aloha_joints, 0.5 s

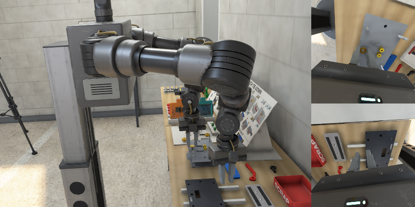R joints 91 37 -124 113 -58 -11 61, 438 -279 95, 0 0 -100, -98 -19 0, 19. L joints 81 0 -115 108 -69 -16 107, 365 32 71, 0 0 -100, 100 0 0, 20. Torso joints 859. Base. Camera 232 -1069 637, -1 95 -32, 100 -1 -6
[1.406, 0.007, -2.007, 1.881, -1.200, -0.287, 1.859, 0.18, 1.588, 0.652, -2.172, 1.967, -1.011, -0.200, 1.063, 0.18, 0.859, 0.000, 0.000, 0.000]

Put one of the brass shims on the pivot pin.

[1.381, 0.006, -2.021, 1.850, -1.184, -0.305, 1.830, 0.00, 1.588, 0.652, -2.172, 1.967, -1.011, -0.200, 1.063, 0.18, 0.859, 0.000, 0.000, 0.000]
